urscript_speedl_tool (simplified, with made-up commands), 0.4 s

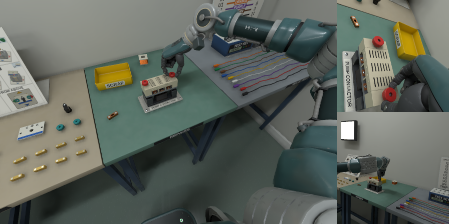R 14 360 482, 0 100 0, -98 0 20, 12, tips 15 28 125, 15 66 126, 6 43 74, -10 40 66, -21 39 60. Base. Camera 482, 0 79 62, 100 0 0

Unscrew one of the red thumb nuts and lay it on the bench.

speedl(in_tool([-0.001, 0.000, 0.000, 0.00, 0.00, 0.00]), a=5)
rq_move(255)
set_thumb([0.002, 0.027, -0.011])
set_index([0.005, -0.026, -0.011])
set_middle([0.000, 0.000, -0.008])
set_ring([0.000, 0.000, -0.008])
set_little([0.003, 0.000, -0.007])
set_base([0.000, 0.000, 0.000])
